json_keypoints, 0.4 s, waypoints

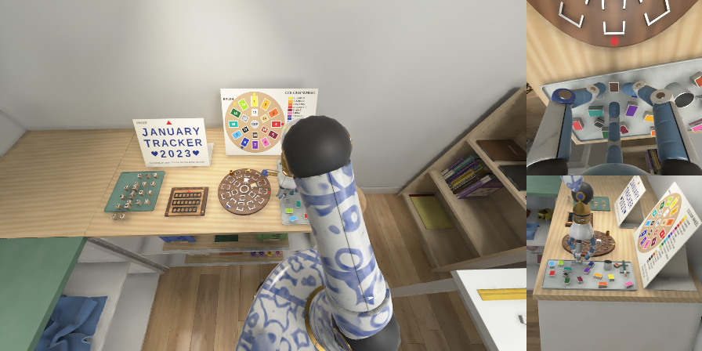R 417 248 37, 0 0 -100, 96 -28 0, 28, tips 0 -23 146, 19 11 146, -19 11 146. Base. Camera 6 179 745, 52 22 -82, 39 -92 0
{"arm": {"points": [417.3, 248.1, 157.3, 393.8, 254.3, 37.4, 440.3, 240.8, 37.3], "thumb": [0.0, -22.6, 146.1], "index": [19.1, 11.2, 146.3], "middle": [-19.0, 11.1, 146.3]}, "base": [0.0, 0.0, 0.000]}

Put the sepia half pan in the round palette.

{"arm": {"points": [416.6, 248.2, 144.3, 395.3, 254.0, 24.3, 437.2, 241.1, 24.2], "thumb": [0.0, -21.4, 146.6], "index": [18.0, 11.1, 146.4], "middle": [-18.9, 11.0, 146.4]}, "base": [0.1, 0.3, 0.000]}
